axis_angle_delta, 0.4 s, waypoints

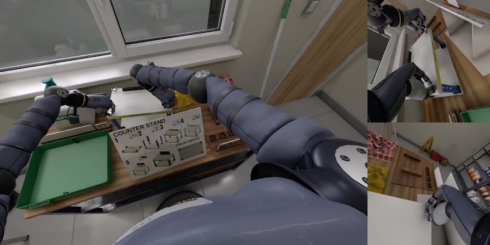R 590 -112 212, 1 0 -100, -52 -85 0, 4, tips 1 32 123, 17 58 125, 6 44 73, -9 41 65, -22 39 58. L 643 184 214, 23 3 -97, -12 99 0, 0, tips 23 -39 123, 16 -58 125, 6 -44 73, -10 -40 64, -21 -39 58. Base. Head -20 57. Camera 112 -24 773, 51 -19 -84, -34 -94 0

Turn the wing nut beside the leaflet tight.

right position: 0.2 0.0 0.0; rotation: 0.11 0.44 -0.89 0.8; gripper: 0.2; thumb: 1.4 0.3 0.1; index: -0.1 0.1 0.0; middle: 0.0 0.0 0.0; ring: 0.0 0.0 0.0; little: 0.0 0.0 0.0
left position: 0.6 0.0 -0.2; rotation: 0.00 0.01 -1.00 29.2; gripper: 0.6; thumb: -1.2 0.9 0.2; index: 0.0 -0.2 0.0; middle: 0.0 0.0 0.1; ring: 0.0 0.0 0.2; little: 0.0 0.0 0.0
base: 0.0 0.0 0.0
head: 0.1 0.0
